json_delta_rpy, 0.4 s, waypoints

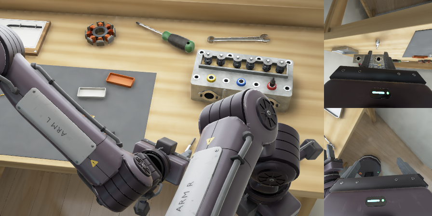R 565 -243 169, 0 0 -100, 0 -100 0, 110. L 595 -2 49, 68 30 -67, -40 92 0, 34. Camera 286 -410 875, 34 51 -79, 80 -60 -4

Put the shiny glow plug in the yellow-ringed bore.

{"right": {"position": {"x": 0.0, "y": 0.2, "z": -2.9}, "rotation": {"roll": -0.1, "pitch": -0.1, "yaw": 0.0}}, "left": {"position": {"x": -0.1, "y": 0.0, "z": -3.7}}}
